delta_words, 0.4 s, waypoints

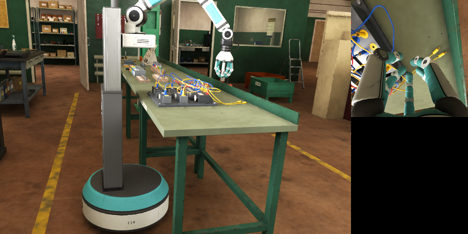R 309 230 1888, -3 100 6, 43 6 -90, 41, tips 0 -37 147, 16 -5 147, 14 20 147, -14 19 147, -15 -5 147. Base. Camera 1259, 1 26 96, 100 -4 0

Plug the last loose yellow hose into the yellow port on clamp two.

R right 27 down 3 near 13 cw 31t500500500i500500500m500500500r500500500l499500501 B500500500
